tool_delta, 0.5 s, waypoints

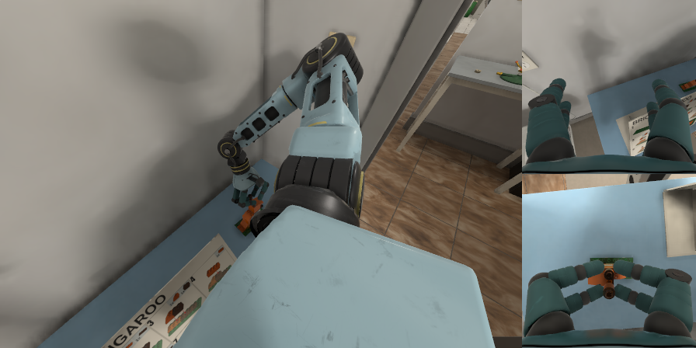R -20 568 353, 28 91 -30, -71 -1 -70, 9, tips 19 -13 109, 19 13 109, -19 13 109, -19 -13 109. L -434 275 -149, -37 58 73, 88 -1 47, 112, tips 19 66 131, 19 -66 131, -19 -66 131, -19 66 131. Base. Head -67 50. Camera 712, 0 76 64, 100 0 0

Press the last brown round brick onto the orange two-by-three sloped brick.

R495500515499499500501t500500500i500500500m500493496r500507496 L500500500 B500500500 E501500
